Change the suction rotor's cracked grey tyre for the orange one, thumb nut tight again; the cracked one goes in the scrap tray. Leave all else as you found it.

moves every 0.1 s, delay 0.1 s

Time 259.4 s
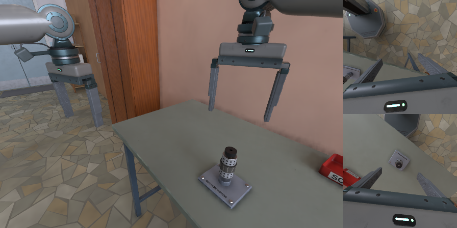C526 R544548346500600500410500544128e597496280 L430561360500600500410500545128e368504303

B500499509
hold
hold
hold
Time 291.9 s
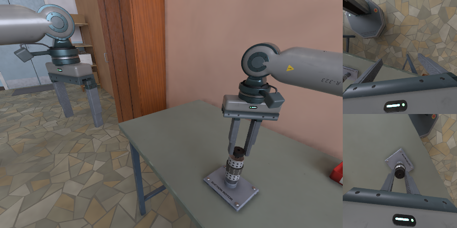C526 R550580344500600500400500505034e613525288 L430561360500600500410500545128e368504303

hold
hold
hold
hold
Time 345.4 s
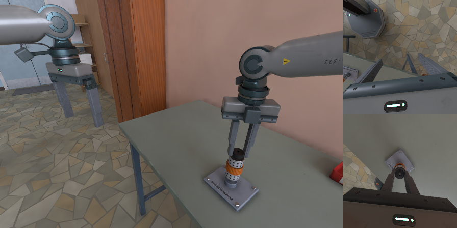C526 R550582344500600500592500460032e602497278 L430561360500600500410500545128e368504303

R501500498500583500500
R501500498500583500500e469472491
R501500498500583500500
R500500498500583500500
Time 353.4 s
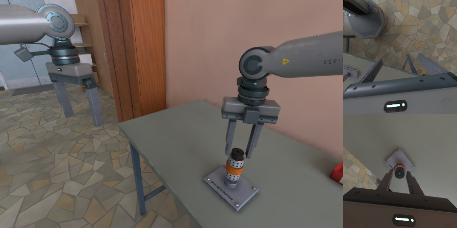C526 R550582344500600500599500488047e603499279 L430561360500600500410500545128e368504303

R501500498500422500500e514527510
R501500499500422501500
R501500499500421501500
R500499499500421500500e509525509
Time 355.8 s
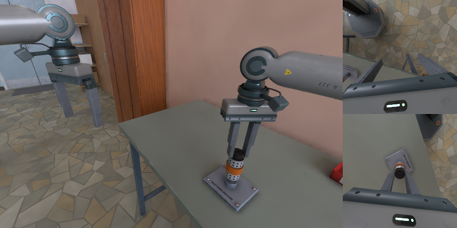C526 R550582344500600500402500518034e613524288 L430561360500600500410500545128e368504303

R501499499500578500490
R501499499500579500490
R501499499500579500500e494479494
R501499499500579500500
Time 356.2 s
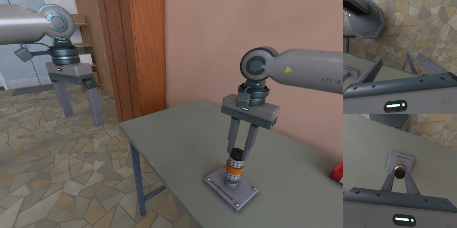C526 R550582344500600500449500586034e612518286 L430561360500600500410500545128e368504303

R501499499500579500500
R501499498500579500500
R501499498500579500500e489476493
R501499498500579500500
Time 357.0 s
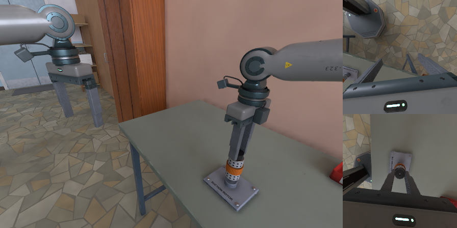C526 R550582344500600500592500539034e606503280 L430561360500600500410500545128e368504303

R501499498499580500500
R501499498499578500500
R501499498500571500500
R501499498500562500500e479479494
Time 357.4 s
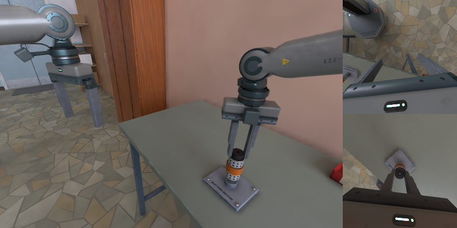C526 R550582344500600500590500457034e600495278 L430561360500600500410500545128e368504303

R501499498500551500500
R501499498500542500500
R501499498500534500500
R501499498500529500500
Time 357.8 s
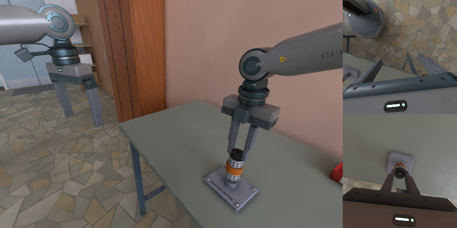C526 R550583344500600500558500419034e595490276 L430561360500600500410500545128e368504303

R501499498500526500500
R501499498500525500500
R501499498500524500500
R501499498500524500500
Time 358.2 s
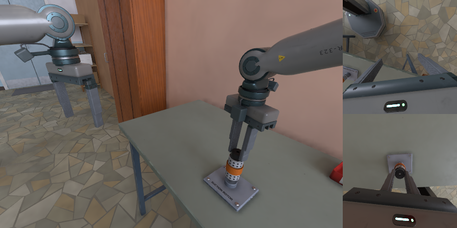C526 R550583344500600500533500406033e592487275 L430561360500600500410500545128e368504303

R500499498500523500500
R501499498500524500500
R501499498500524500500e492497501
R501499498500524500500e497501502
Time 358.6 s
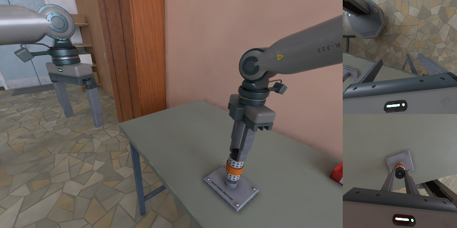C526 R550583344500600500509500400032e589485274 L430561360500600500410500545128e368504303

R501499498500520500500
R501499498500515500500
R501499498500498500500e499501502
hold
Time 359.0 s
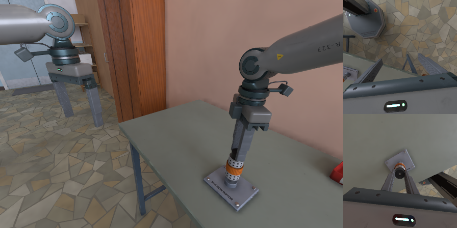C526 R550582344500600500495500400033e590485274 L430561360500600500410500545128e368504303

hold
hold
hold
R500499498500504500500
R500499498500509500500
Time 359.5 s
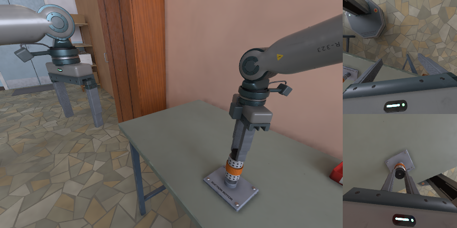C526 R550583344500600500500500400032e589485274 L430561360500600500410500545128e368504303

R500499498500511500500
R500499498500512500500
hold
hold
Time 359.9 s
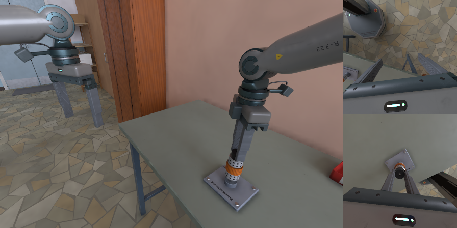C526 R550583344500600500492500400033e588484273 L430561360500600500410500545128e368504303

hold
hold
R501498498500503500537
R501496498
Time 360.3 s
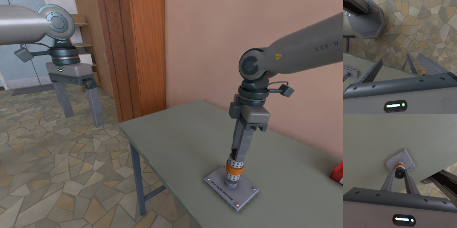C526 R550583344500600500490500400039e588484273 L430561360500600500410500545128e368504303

R501489498
R501481496500502500540
R501468490500501500540
R501456482500501500528
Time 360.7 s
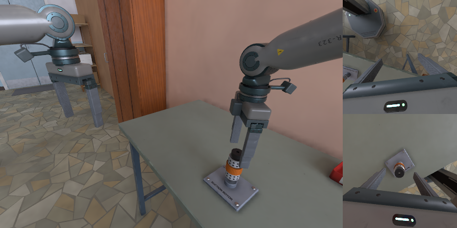C526 R550578343500600500488500401110e588482271 L430561360500600500410500545128e368504303

R501448475
R501445472
R501450472
R501456475
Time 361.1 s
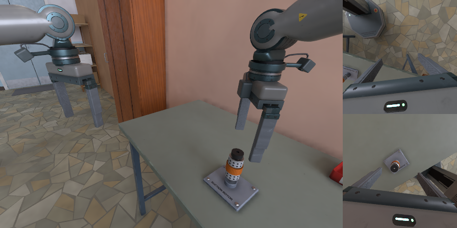C526 R550562336500600501487500401128e589475262 L430561360500600500410500545128e368504303

R501467480
R501477485e505495489
R501486491e505500496
hold
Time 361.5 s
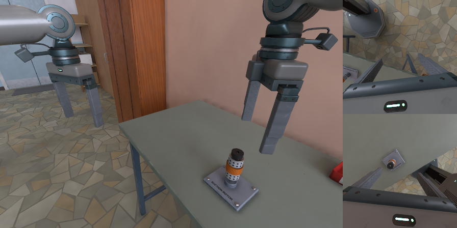C526 R550553331500600500488500401128e590472256 L430561361500600500410500545128e368504303

R501497497
hold
hold
hold
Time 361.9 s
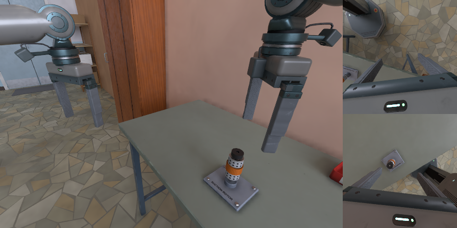C526 R550552330500600500488500401128e591472256 L430561361500600500410500545128e368504303

hold
hold
hold
hold
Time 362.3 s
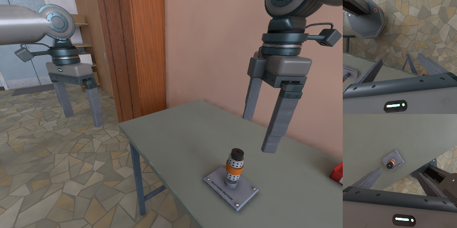C526 R550552330500600500487500401128e591472256 L430561360500600500410500545128e368504303

hold
hold
hold
hold
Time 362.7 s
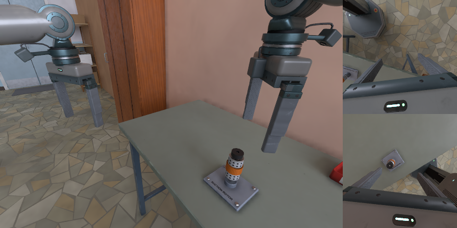C526 R550552330500600500487500401128e591472256 L430561360500600500410500545128e368504303

done
